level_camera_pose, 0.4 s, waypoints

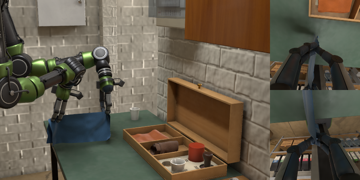R -329 443 1401, -29 95 -10, 36 1 -93, 0, tips 0 -7 145, 12 3 146, -12 3 147. L -124 433 1478, 0 100 0, 36 0 -93, 0, tips 0 6 145, 12 -3 146, -12 -4 147. Base. Camera 586, 0 23 97, 100 0 0
R418611600471595490536501407000t500500500i500500500m500500500 L469608620500600500536500407000t500500500i500500500m500500500 B500500500

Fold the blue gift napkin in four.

R424611586471595489536500407000t500525485i500481490m500480489 L475608605500600500536500407000t500476485i500517490m500521489
